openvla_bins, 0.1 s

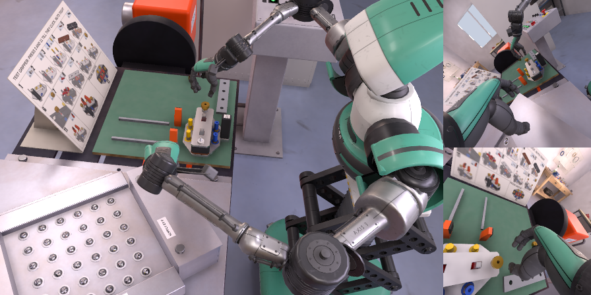R -59 -182 1310, -7 68 73, -83 -44 34, 33, tips 13 21 124, 24 69 126, 7 69 125, -10 41 58, -22 41 53. L -123 59 994, -8 51 86, 1 86 -51, 67, tips 15 -6 125, 24 -88 126, 6 -88 125, -10 -40 66, -21 -39 59. Base. Camera 951, 7 -68 -73

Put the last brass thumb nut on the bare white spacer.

123 114 140 130 114 112 98 128 128 128 128 128 128 128 128 128 128 128 128 128 127 130 128 128 128 128 128 128 180 128 128 128 128 128 128 128 128 128 128 128 128 128 128 128 128 128 128
